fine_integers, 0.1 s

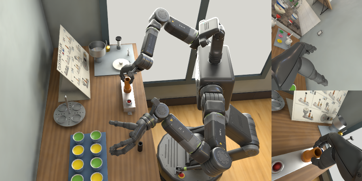R 489 -5 124, 1 1 -100, 86 -52 0, 26, tips 14 25 124, 24 67 125, 6 66 125, -10 43 56, -22 42 51. L 475 560 400, 98 19 2, 19 -98 3, 96, tips 15 12 123, 21 -106 124, 4 -106 125, -13 -107 122, -28 -104 102. Base. Camera 342 1149 1302, 6 -68 -73, -99 -10 1
48859,-517,12435,-27319,-15442,-121,2577,1355,2548,12381,2355,6655,12478,591,6595,12512,-980,4302,5587,-2170,4180,5099,47541,55955,39969,-21102,-2287,-21583,9600,1509,1199,12309,2111,-10566,12423,399,-10619,12530,-1253,-10689,12154,-2813,-10437,10222,0,0,0

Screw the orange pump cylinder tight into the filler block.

48777,-425,12458,-29153,-11765,19,1192,1455,2748,12381,2355,6555,12478,591,6495,12512,-991,4329,5570,-2105,4099,5150,47574,55973,39913,-21091,-2263,-21596,9600,1502,1195,12310,2112,-10563,12425,398,-10616,12531,-1257,-10692,12153,-2816,-10435,10224,-12,-15,1
